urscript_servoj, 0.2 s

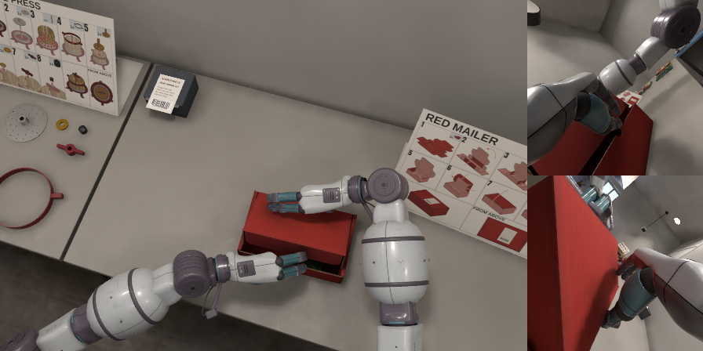R joints 70 19 -33 70 102 -88 -97, 763 -3 907, 8 55 -83, -50 74 44, 102, tips 21 -2 154, 27 122 154, 6 119 154. L joints 38 34 -38 119 68 -23 -43, 613 -58 913, 50 -57 -65, -18 66 -73, 4, tips 21 -45 153, 30 -71 155, 6 -69 153. Torso joints 472. Base. Camera 325 -127 2194, 35 16 -92, 35 -94 -3
servoj([1.2131, 0.3358, -0.5793, 1.2240, 1.7867, -1.5421, -1.6847]) # right
rq_move(37) # right
set_thumb([0.021, -0.002, 0.154]) # right
set_index([0.027, 0.122, 0.154]) # right
set_middle([0.006, 0.119, 0.154]) # right
servoj([0.6638, 0.5920, -0.6546, 2.0706, 1.1821, -0.4020, -0.7516]) # left
rq_move(246) # left
set_thumb([0.021, -0.045, 0.153]) # left
set_index([0.030, -0.071, 0.155]) # left
set_middle([0.006, -0.069, 0.153]) # left
set_torso([0.472])
set_base([0.000, 0.000, 0.0000])

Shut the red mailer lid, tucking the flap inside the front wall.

servoj([1.2212, 0.3390, -0.5993, 1.2327, 1.7633, -1.5526, -1.6961]) # right
set_index([0.030, 0.119, 0.155]) # right
set_middle([0.006, 0.120, 0.154]) # right
servoj([0.6498, 0.5838, -0.6479, 2.0779, 1.1531, -0.4035, -0.7384]) # left
rq_move(244) # left
set_thumb([0.021, -0.046, 0.153]) # left
set_middle([0.006, -0.072, 0.156]) # left
set_base([0.000, 0.000, -0.0002])
